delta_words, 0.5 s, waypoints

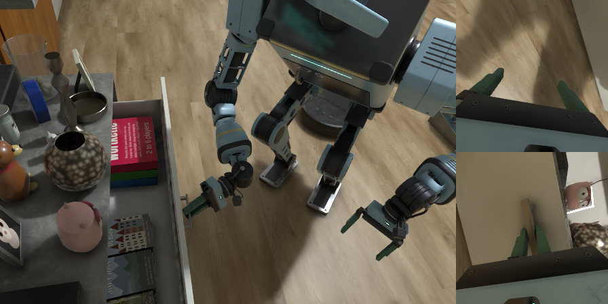R -49 933 649, -79 25 -56, -27 -96 -5, 17. L 454 898 549, -39 91 -15, -80 -25 54, 110. Camera 1214, 6 71 70, 100 -8 0

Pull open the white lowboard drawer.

R right 56 down 1 away 11 tipaway 0 close 17 L right 0 tipaway 0
